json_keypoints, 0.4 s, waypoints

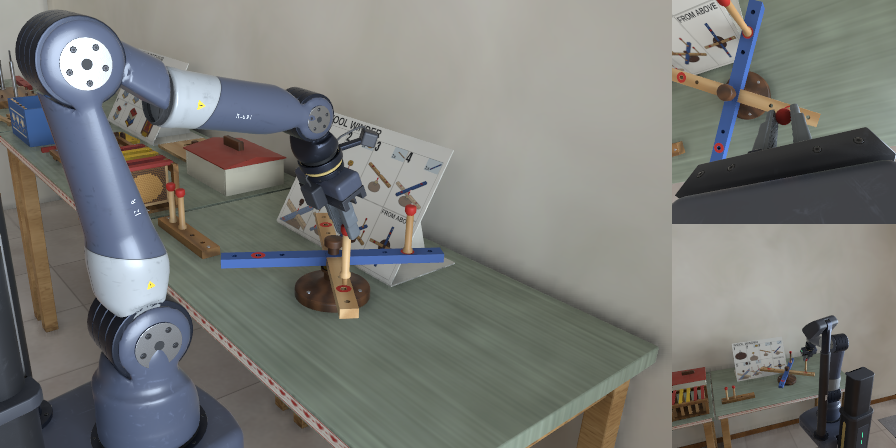R 421 -60 203, 41 -6 -91, -16 -99 0, 20. Base. Camera -358 -704 625, 70 60 -38, 66 -75 3
{"arm": {"points": [371.4, -52.1, 312.0, 424.0, -39.7, 203.0, 417.5, -79.5, 202.8]}, "base": [0.0, 0.0, 0.000]}

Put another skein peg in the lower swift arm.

{"arm": {"points": [370.8, -51.2, 304.7, 422.5, -44.1, 195.7, 417.8, -73.1, 195.5]}, "base": [0.0, 0.1, 0.000]}
